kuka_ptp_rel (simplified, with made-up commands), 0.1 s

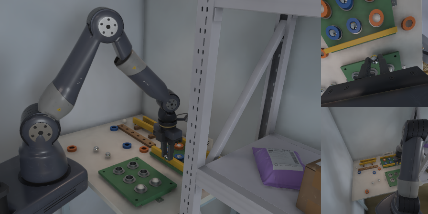R joints 38 39 96 1 42 -21, 405 -266 891, 5 -2 -100, -31 -95 1, 23. Torso joints 515. Base. Camera -501 -753 1481, 81 47 -36, 52 -85 5

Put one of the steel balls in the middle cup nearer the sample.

PTP_REL {A1 -0.14, A2 -1.77, A3 4.13, A4 0.18, A5 -2.23, A6 0.00}
GRIP(0.0)
